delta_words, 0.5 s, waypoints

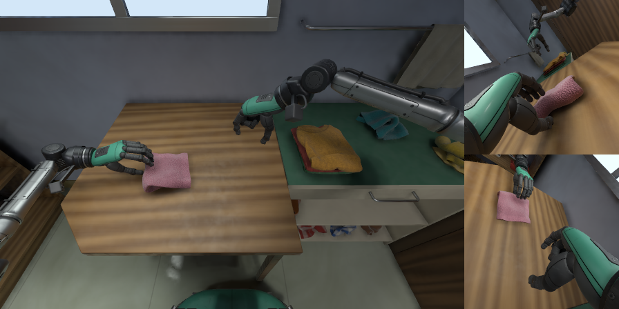R 52 354 377, -6 100 3, -91 -7 41, 39, tips 14 10 124, 15 84 125, 7 43 74, -10 41 66, -22 39 60. L -280 473 356, 66 74 12, -73 67 -14, 45, tips 15 -17 124, 21 -77 125, 4 -77 125, -13 -78 121, -27 -80 109. Base. Head 0 41. Camera 1286, 0 75 66, 100 0 0

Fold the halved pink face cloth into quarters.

R right 0 tipaway 0 open 1t500500500i500500500m500500500r500500500l501500500 L right 24 down 2 away 4 open 1t500503500i501499500m500500500r500500500l500500500 B500500500
